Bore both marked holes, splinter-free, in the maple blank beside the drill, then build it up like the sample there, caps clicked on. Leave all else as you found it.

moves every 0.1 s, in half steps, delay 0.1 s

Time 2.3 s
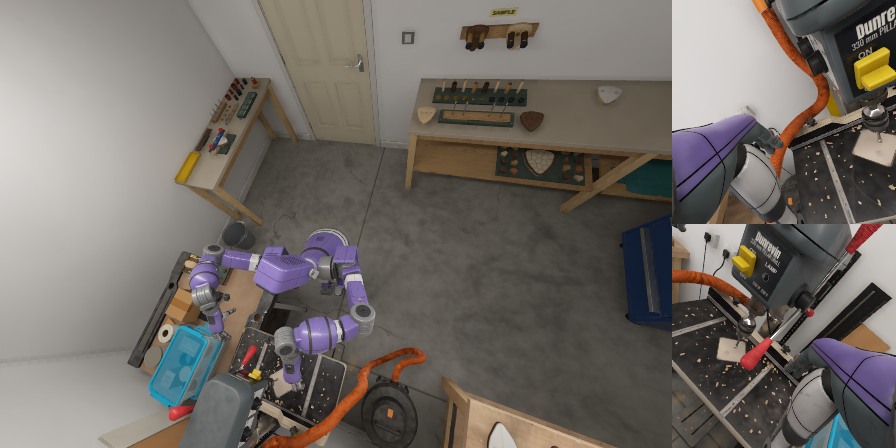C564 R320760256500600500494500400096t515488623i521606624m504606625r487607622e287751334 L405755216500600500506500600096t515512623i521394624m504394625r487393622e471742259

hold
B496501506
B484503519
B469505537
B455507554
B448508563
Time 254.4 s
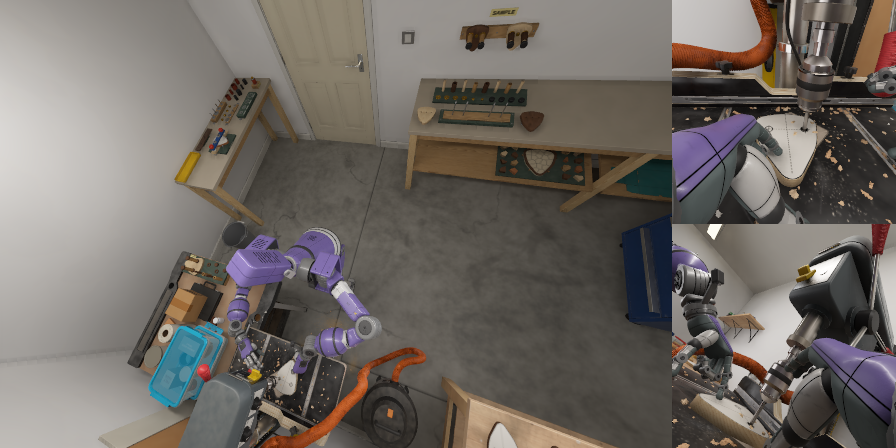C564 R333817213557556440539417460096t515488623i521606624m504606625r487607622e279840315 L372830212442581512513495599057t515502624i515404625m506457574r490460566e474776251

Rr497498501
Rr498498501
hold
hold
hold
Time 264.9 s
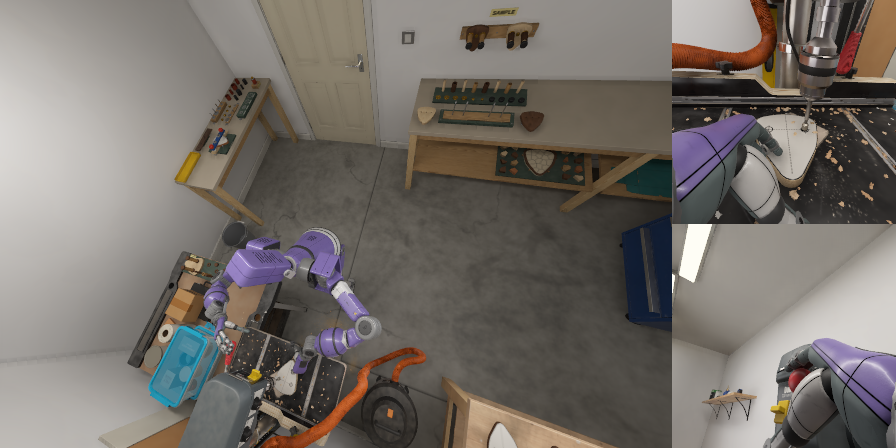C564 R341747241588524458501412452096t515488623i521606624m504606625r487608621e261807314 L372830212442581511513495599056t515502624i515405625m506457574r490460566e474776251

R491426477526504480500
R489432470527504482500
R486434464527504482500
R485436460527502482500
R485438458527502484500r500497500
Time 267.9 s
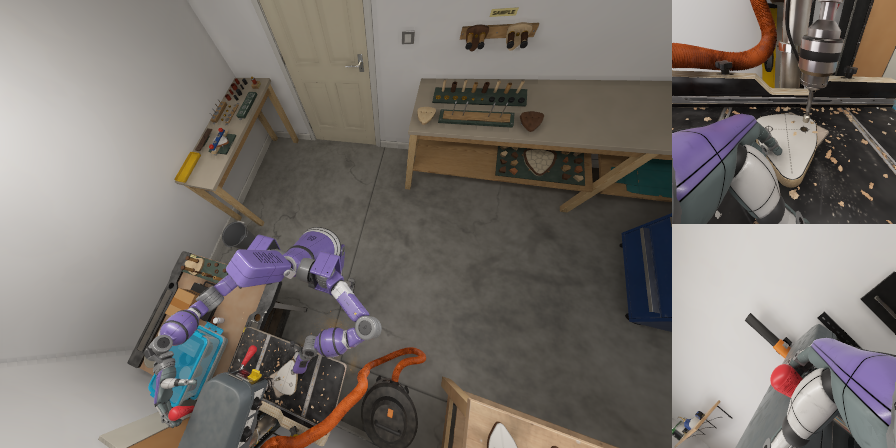C564 R326704196595509470471492405096t515488623i521605624m504607625r488607621e288760283 L371830212442581512513495599057t515502624i515404625m506457574r490460566e474776251

R435498512 Li499501501
R437514540496500501500
R463536567492502502500
R497552582491502504500e409582563
R529558586491502504500e422570566
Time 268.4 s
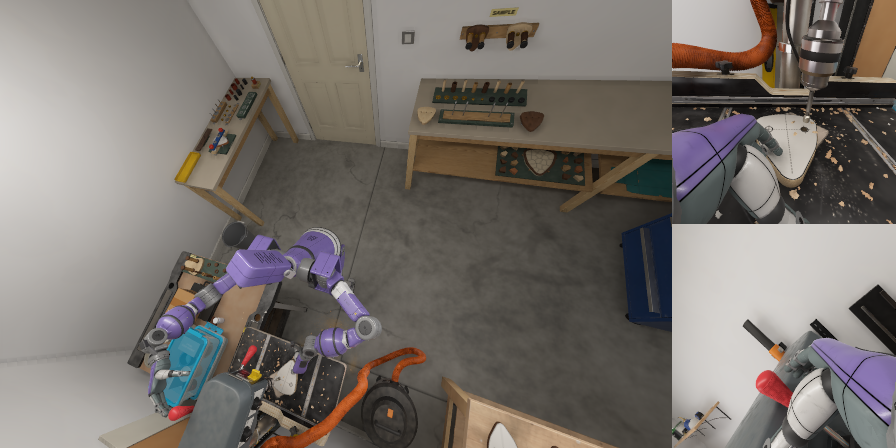C564 R315707204595509469470489405096t515488623i522605624m504607625r488607621e279766289 L372830212442581512513495599056t515502624i515405626m506457574r490460566e474776251

R546562588491500504500e434566572 Le500500498
R548564590489500504500e446558571
R546562590489500504500e454548573
R549564586489500504500e460540578
R559560575487500505500e473528563
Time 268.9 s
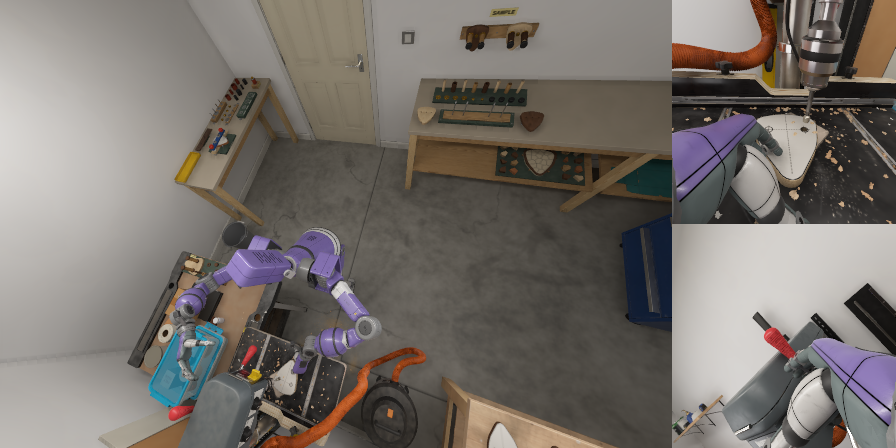C564 R325723227593509466468478408096t515488623i522605624m504607625r488607621e262782308 L372830212442581512513495599056t515502624i515405626m506457574r490460566e474776251

R573560562483502508500
R589556540479502509500
R600550519475502509500
R609542501473502510500
R608536487473504510500
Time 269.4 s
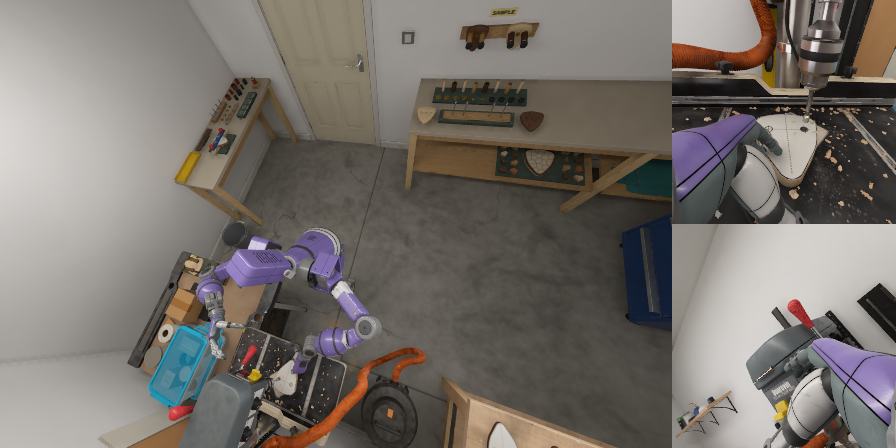C564 R347738240592509461468459415096t515488623i522605624m504607625r488607621e261792308 L371830212442581512513495599057t515502624i515404625m506457574r490460566e474776251

R597528475477504507500
R581522468483504506500
R557514461490502502500
R540512457e538512459
R522514460498500500500e524508476
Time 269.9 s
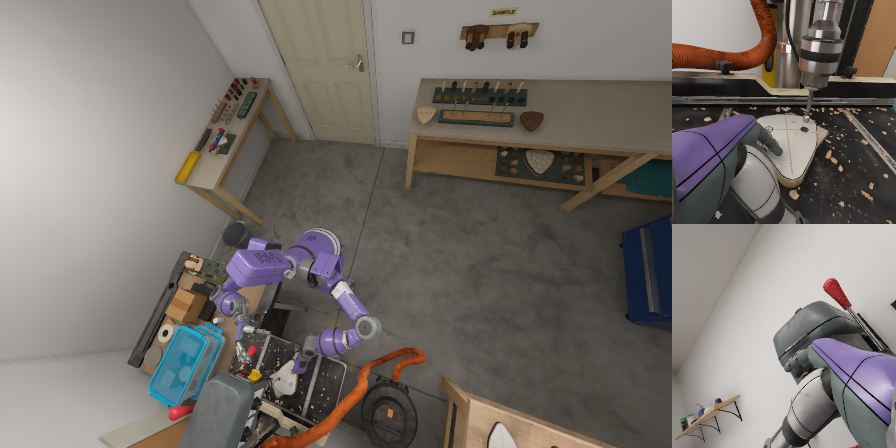C564 R368744234590507458468445423096t515488623i522605624m504607625r488607621e274800290 L372830212442581511513495599056t515502624i515404626m506457574r490460566e474776251

R514520472
R507530484
R503530493
R499522496r498499501
R500512498 L502502498
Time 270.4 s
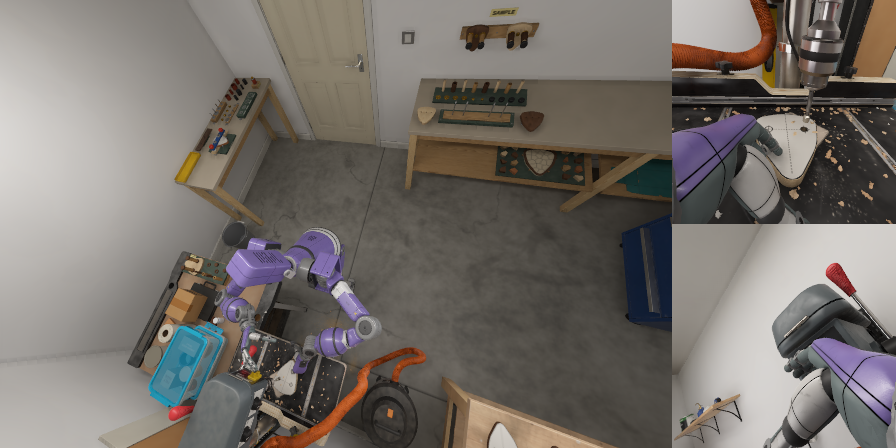C564 R371749228590507457468443424096t515488623i522605624m504607625r491608621e278805287 L371830212442581511513495599057t515502624i515404625m506457574r490460566e474776251

R503510524504500499500r498499501 L509490486e503486505
R507524543510502498500 L520476471i499501499
R505554534518504498500 L536476447
R501582512526506496500e496536519 L546490431500502502500t500503500i501496500
R496602493530506498500r501500500 L541500426500510502500t500506500i501493500
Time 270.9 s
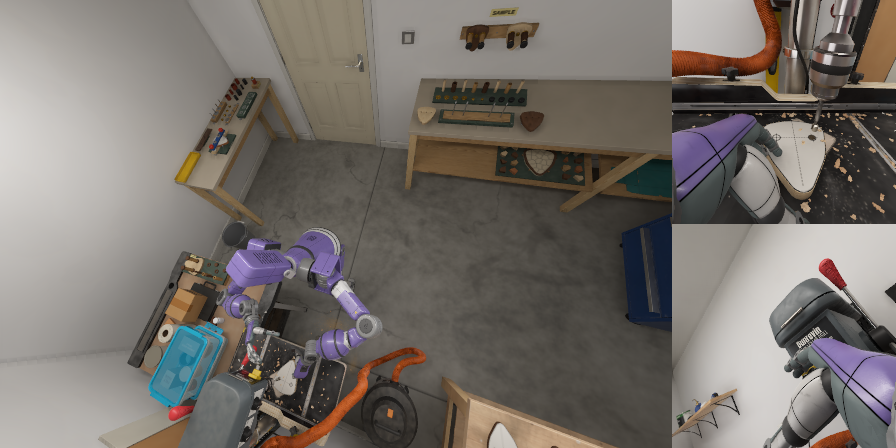C564 R372756234590509456466449421096t515488623i522605624m504607625r487607622e278809288 L376827206443581512513494599056t515502624i514406625m506457574r490460566e476774253

R494606489532506497500 L528502432501520504500
R494606489532506497500e500546527 L513506448499528504500
R494606489532508497500e500542527 L503506456497532507500
R494606489532508497500e502542526 L498508462497534507500
R491606488532506497500e502540528 L498510464499534506500
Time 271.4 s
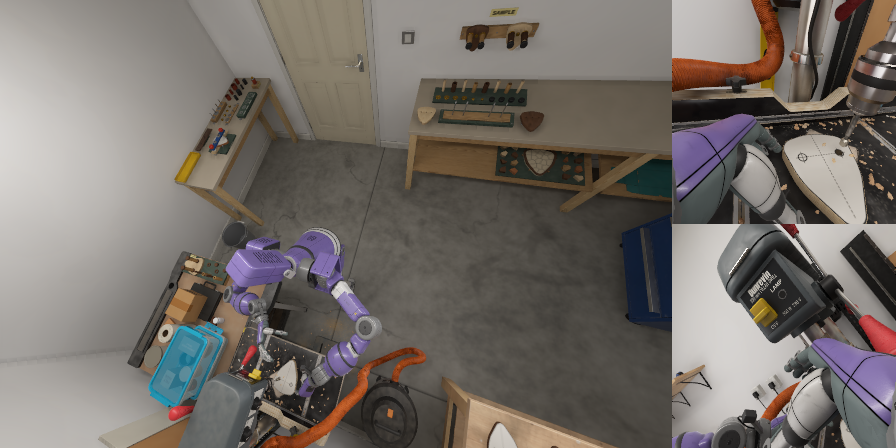C564 R370786231587519455459477412096t515488623i522605624m504607625r488607622e278823296 L382828190443578525534495594065t515508624i515399625m506457574r490460566e472779249

R484604485532506495500e497534533 L498508464499534506500
R476600483530506496500e490526539 L498506462499534506500
R455584479522504497500e474510551 L496508464499534506500
R431572476516502499500e460494560 L491510467499532506500
R412554472e451478566 L469516478497524507500
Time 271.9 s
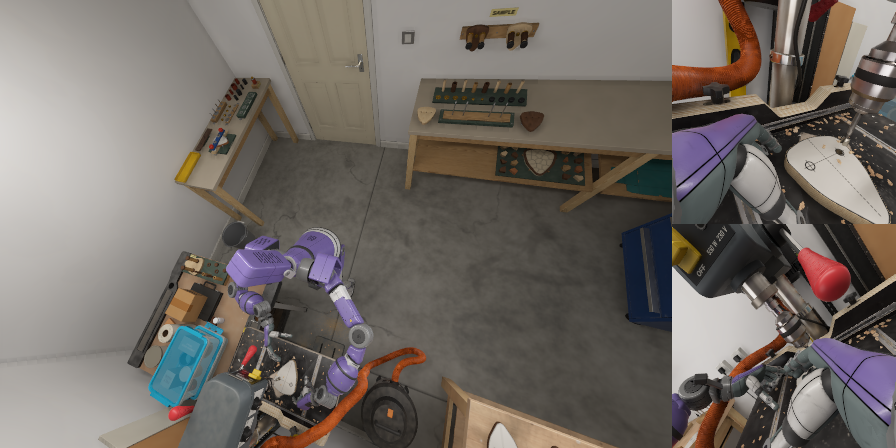C564 R363812227586527456455500411096t515488623i522605624m504606625r488607622e273828309 L381830181449575542562498579065t515508624i515399625m506457574r490460566e459789240

R416540469504500499500 L447522491498514502500
R461542461 L441522503498506500500
R515552454 L451518511500502500500
R539548461 L475512507
R531538475500500500500 L491504504
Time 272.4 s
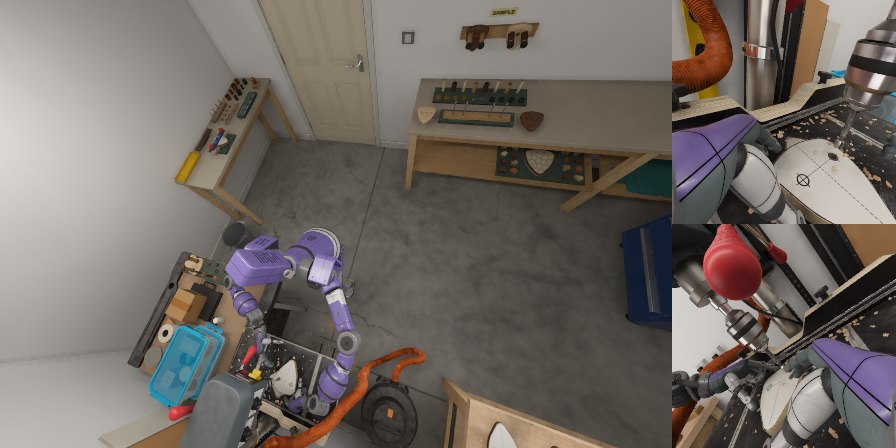C564 R352823218586528457455503411096t515488623i522605624m504607625r488607622e271828313 L370834180451574546569500573065t515508624i515399625m506457574r490460566e451792237

R514520491 L498500500
hold
hold
hold
hold
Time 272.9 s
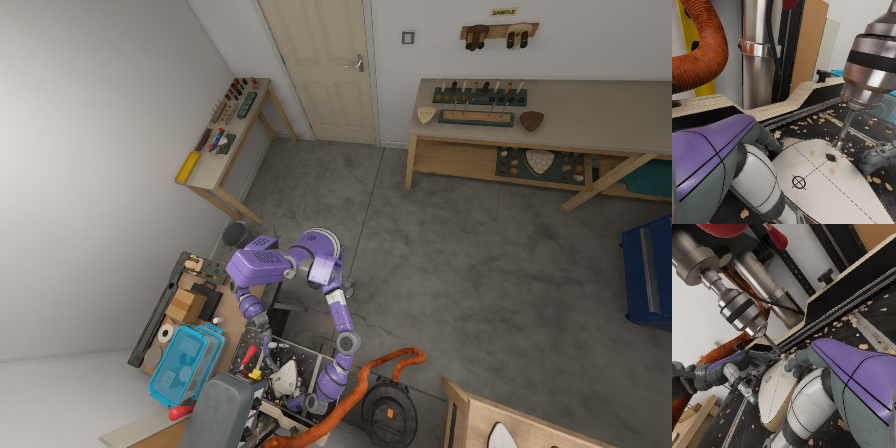C564 R356828215586528457455503411096t515488623i522605624m504607625r488607622e275832310 L369835180451574546569500573065t515508624i515399625m506457574r490460566e450792236

R500500500
hold
R502502498 L498500500
R503504493 L496502501
R503504493 Lt500495500i500507500
R503502495 Lt500489500
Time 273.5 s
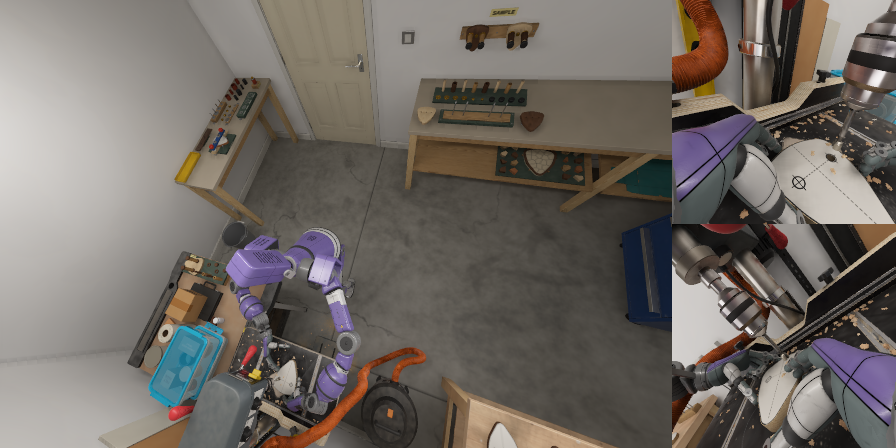C564 R356829214586528457455503411096t515488623i522605624m504607625r488607622e276833310 L368835181451574546569500573065t515508624i515399625m506457574r490460566e450792236

R503500497 Li500506500
Lt500501500
Lt501499501i500508501m500500499r500500499
Lt502496502i501510502m500500497r500500497
Lt502492501i501509501
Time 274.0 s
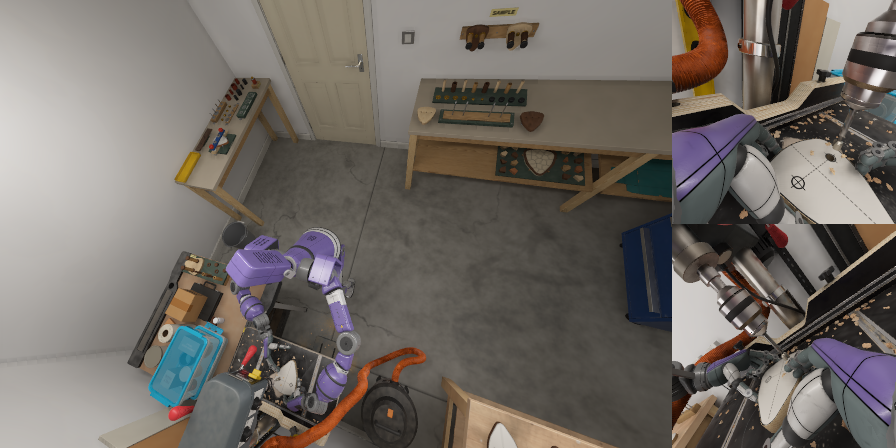C564 R357829214586528457455503411096t515488623i522605624m504607625r488607622e276833309 L368835180451574546569500573057t514503624i515406625m506457574r490460566e450792236

Rr500501499 L498502502t502491501m500500497r500500497
R502498500 L498498502m500500497r500500497
R502492500 L498494502m500500497
R502488498 L498488502t502494501i500506501m500500497r500499498
R502486500 L497486503
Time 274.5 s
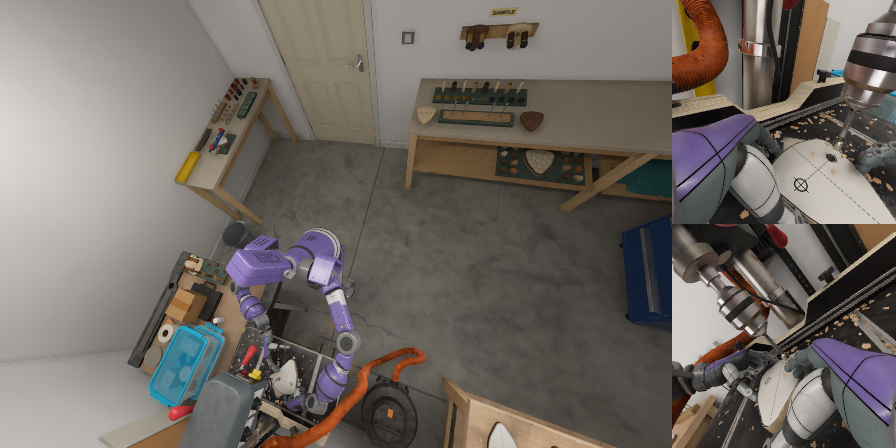C564 R357828214586528457454503411096t515488623i522605624m504607625r487607621e276833309 L369834180451574546569500573052t514500625i515409625m506457569r490460561e450792236

R502488500 L497488503
R502492500r501499501
hold
hold
R521498510498492498500e497492495 L527498521500490500500t503494500i501507500r500499499
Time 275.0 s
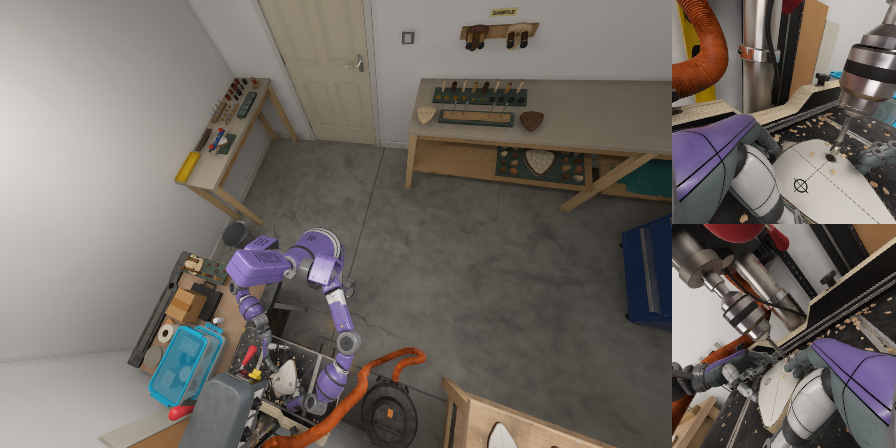C564 R357826214586528457454503411096t515488623i522605624m504607625r487607621e276832308 L369832180451574546569500573052t513500625i514409626m506457567r490459560e450791236

R538498523498484498500r502499500e498492492 L556498539500478500500
R552496532498480500500e502494489 L577496553500472500500
R554496531500480500500e506496489 L577496555500472502500
R553498529500480500500e507496486 L575498555500472502500t503492501
R553498529500480498500e509498484 L573500556500472500500
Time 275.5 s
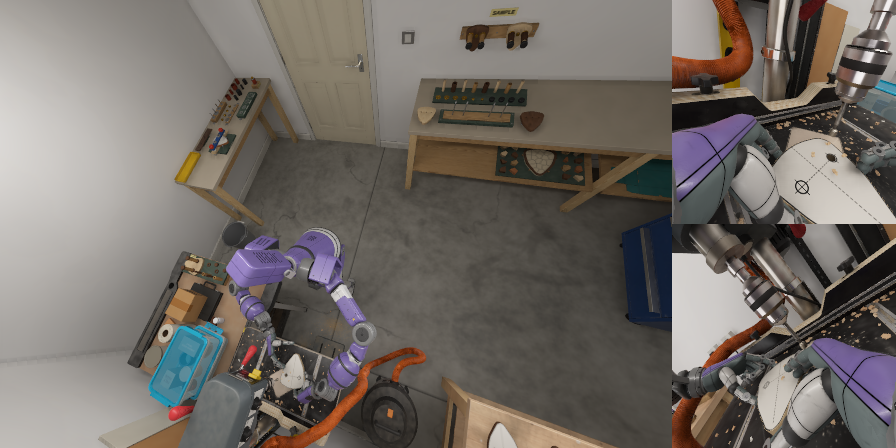C564 R365826219590528466464503407096t515488623i522605624m504607625r487607621e276831306 L382832189444575536555500584051t514500624i514411625m506457567r490458559e471788247

R555498529500480498500e510498481 L573498556502472500500
R555496527498480500500r502499501e512496479 L571496556502472500500i501507500
R557496529498480500500e513496477 L571498556500472500500
R555500527500482498500e515498476 L567500553500472502500
R543510519500484498500e513504485 L550508542500480502500
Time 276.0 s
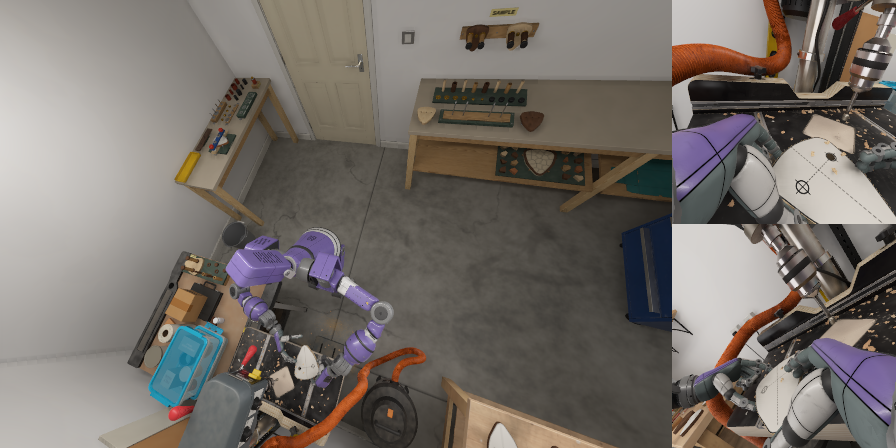C564 R378826227594528480479503402096t515488623i522605624m504607625r488608621e279831302 L401832202437575521531500595049t514498625i514411625m506457567r490458559e491787269

R529516512r501497501e511506494 L528516527502488500500t503495500i501504500
R515514505500494500500e505506497 L511516512t501498500i500501500
R507504503r501496501e502502498 Lt500501500i500499500
Re500500498 L498502500500500500500t500502500i500499500
R504500501 L498500500i500498500
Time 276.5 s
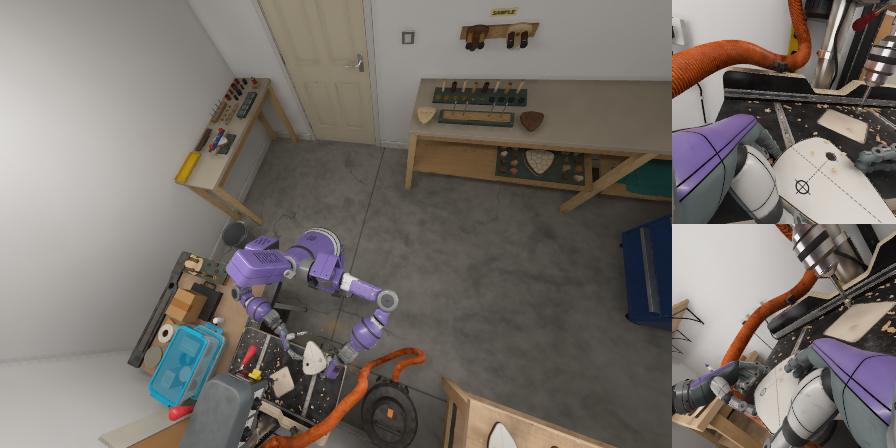C564 R384828230595528486485503401096t515488623i522605624m504606625r489608621e281832300 L409834208435574514521500598051t513499624i514410625m506457567r490458559e496790280

Lt501502500i500498500
Lt502505500i500493500m500500501r500500501
Rr500497501 Lt504511498i501487499m500500504r500501504
Lt504511498i501488499m500500505r500501505
Lt504509497m500500505r500501504
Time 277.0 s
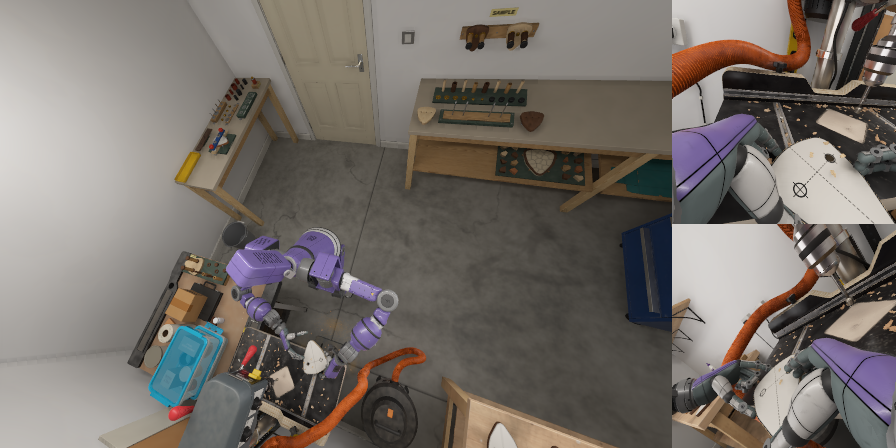C564 R385828230595528487486503401096t515488623i522605624m504606625r488605622e281832300 L409834208435574514521500598067t514509623i514399624m506457570r490459562e496790280

Rr499501499 Lt501502500i501498500r500501503
Lt499499501
Rr499502499 Lt499497501
hold
Rr500501500 Lm500500501
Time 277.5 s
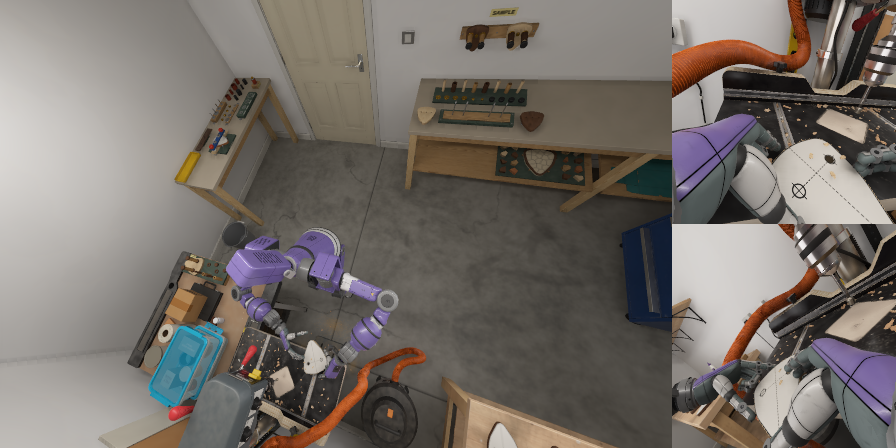C564 R385828230595528487486503401096t515487623i522605624m504606625r487606621e281832300 L409834208435574514521500598071t515512623i515396624m506457574r490460566e496790280

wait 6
R498500500 L502500500
R494500501 L504500499
R490500502 L507500496
R488496503 L507498496
R482482502 L511486496
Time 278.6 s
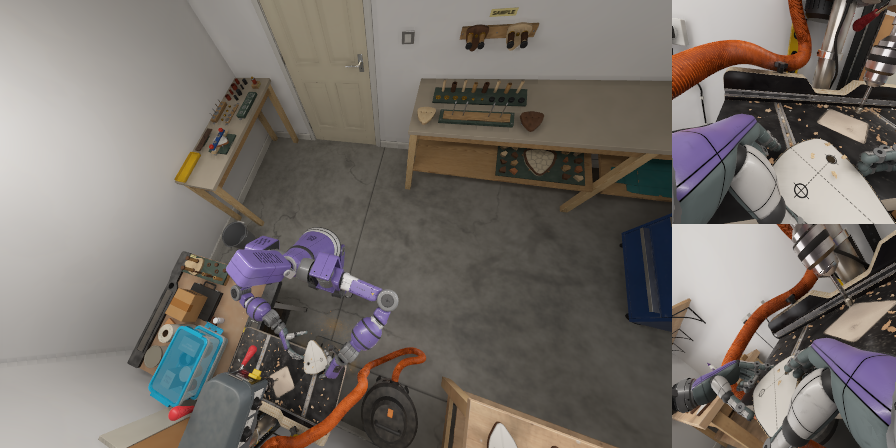C564 R384828230595528487486503401096t515487623i522605624m504606625r487607621e280831301 L409834208435574514521500598071t516512623i515396624m506457575r490460566e496790280

R478468503 L511474496
R484474503 L508480498
L502492500
hold
hold
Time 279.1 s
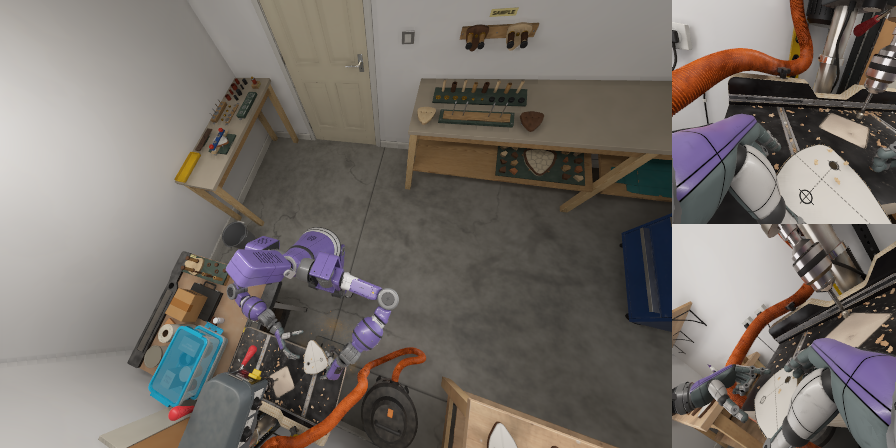C564 R380823231595528487486503401096t515487623i522605624m504606625r487607621e277827301 L411831207435574514521500598071t516512623i515396624m506457575r490460566e497790281

hold
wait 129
Re508516507
Re521540514
Re533558519
R500500500e542564522
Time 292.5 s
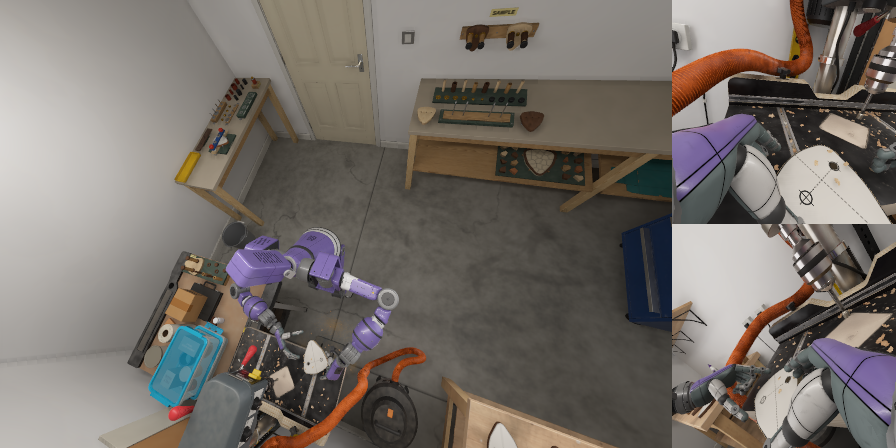C564 R380823231595528488486503401096t515487623i522605624m504606625r487607621e279831303 L411831207435574514521500598071t516512623i515396624m506457575r490460566e497790281

Re550564522
Re556562523
Re564562523
Re572560521
Re580558521
